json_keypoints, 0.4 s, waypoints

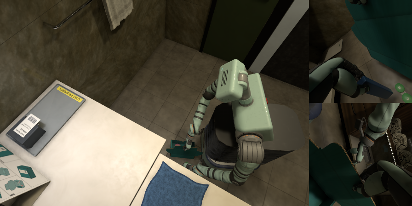R 410 79 305, 34 1 -94, 0 100 1, 0, tips 13 34 104, 17 44 105, 4 44 104. L 379 205 190, -10 -10 -99, -97 23 7, 10, tips 12 -27 104, 17 -49 105, 3 -51 105. Base. Camera 585 498 1757, 6 -49 -87, -100 -9 -2
{"right": {"points": [369.5, 78.3, 417.7, 410.3, 69.1, 304.8, 410.4, 89.1, 304.9], "thumb": [13.3, 34.2, 104.0], "index": [17.5, 43.7, 105.1], "middle": [3.5, 44.0, 104.0]}, "left": {"points": [390.6, 216.7, 308.5, 364.2, 208.0, 190.8, 393.3, 201.1, 188.6], "thumb": [12.1, -27.3, 104.4], "index": [17.2, -49.2, 105.4], "middle": [2.9, -50.6, 105.3]}, "base": [0.0, 0.0, 0.000]}

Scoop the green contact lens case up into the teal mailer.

{"right": {"points": [368.6, 79.1, 418.4, 409.5, 69.4, 305.6, 409.6, 89.4, 305.6], "thumb": [17.3, 59.7, 90.8], "index": [15.8, 25.2, 95.2], "middle": [4.2, 35.3, 98.9]}, "left": {"points": [390.5, 217.6, 308.9, 368.9, 207.4, 190.8, 388.3, 202.8, 189.4], "thumb": [14.7, -45.0, 98.4], "index": [16.6, -37.1, 100.6], "middle": [3.4, -45.5, 102.8]}, "base": [-27.3, 11.8, 0.000]}
